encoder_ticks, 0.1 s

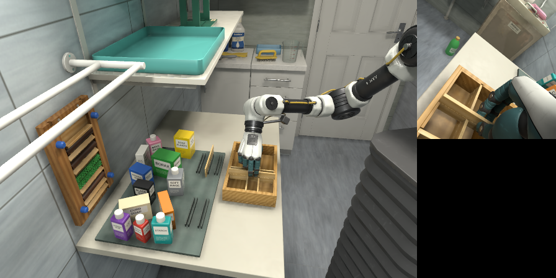R joints 1 40 105 74 -80 -57, 389 -307 73, 2 4 -100, 38 92 5, 0, tips 15 39 124, 24 54 125, 6 55 125, -10 42 56, -22 41 51. Torso joints 437. Base. Camera 657 422 696, -13 -83 -54, -99 17 -2
2057,2506,3239,2895,1139,1394,0,15,39,124,24,54,125,6,55,125,-10,42,56,-22,41,51,437,0,0,2048

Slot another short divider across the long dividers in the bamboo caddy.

2058,2499,3237,2889,1137,1393,0,17,52,119,22,47,123,5,48,122,-10,42,57,-21,41,51,437,0,0,2048
